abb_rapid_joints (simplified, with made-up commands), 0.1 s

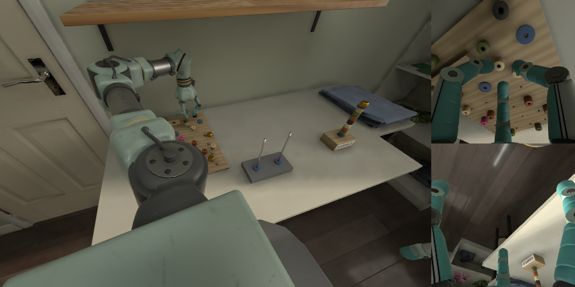R joints 116 18 -102 100 -97 99 138, 451 -34 227, 0 0 -100, 0 100 0, 142, tips 0 -82 147, 71 41 147, -71 41 147. L joints 81 108 -90 78 -115 99 -67, 187 737 79, 0 -1 -100, 99 -12 1, 29, tips 0 22 147, 20 -11 147, -20 -11 146. Torso joints 256. Base. Head 67 46. Camera 54 78 553, 27 64 -72, 92 -38 0
T_ROB_R: MoveAbsJ [115.8,18.1,-102.4,100.5,-96.7,98.7,137.9], v10, fine, tool0;
T_ROB_R: g_MoveTo 142.1;
T_ROB_R: Set_thumb [0.0,-81.8,146.7];
T_ROB_R: Set_index [70.7,40.8,146.7];
T_ROB_R: Set_middle [-70.7,40.8,146.7];
T_ROB_L: MoveAbsJ [81.0,107.5,-90.0,78.0,-115.0,98.7,-67.2], v10, fine, tool0;
T_ROB_L: g_MoveTo 29.3;
T_ROB_L: Set_thumb [0.0,22.5,146.6];
T_ROB_L: Set_index [19.7,-11.0,146.6];
T_ROB_L: Set_middle [-19.8,-11.4,146.3];
Set_torso [256.0];
Set_base [0.0,0.0,0.0];
Set_head [67.4,45.8];

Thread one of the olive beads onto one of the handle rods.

T_ROB_L: MoveAbsJ [80.9,105.4,-93.9,67.9,-111.0,94.4,-74.7], v500, fine, tool0;
T_ROB_L: g_MoveTo 29.0;
T_ROB_L: Set_thumb [0.0,22.3,146.1];
T_ROB_L: Set_middle [-19.8,-11.3,146.3];
Set_base [0.0,0.1,0.0];
Set_head [67.3,45.8];
